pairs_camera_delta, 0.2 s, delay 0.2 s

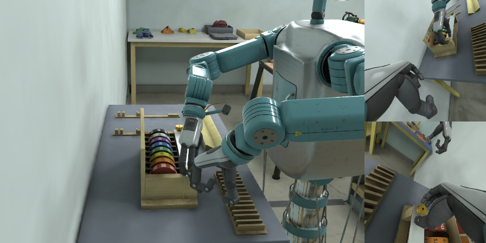R 23 126 1120, -3 94 34, -31 32 -90, 37, tips 15 21 124, 24 73 126, 6 73 125. L 60 158 832, -2 94 34, 78 23 -58, 30, tips 16 -15 107, 16 -78 108, 6 -44 74. Base. Camera 601, 3 -94 -34

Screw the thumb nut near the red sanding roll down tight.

R: position x=-1 y=+0 z=-1 rotation rx=+0.3 ry=-30.9 rz=-11.5 grip=-1 thumb thumb_x=+0 thumb_y=+0 thumb_z=+0 index index_x=+0 index_y=+0 index_z=+0 middle middle_x=+0 middle_y=+0 middle_z=+0 | L: position x=+0 y=+0 z=+0 grip=-1 thumb thumb_x=+0 thumb_y=+0 thumb_z=+0 index index_x=+0 index_y=+0 index_z=+0 middle middle_x=+0 middle_y=+0 middle_z=+0 | base forward=+0 left=+0 turn_left=+0.0
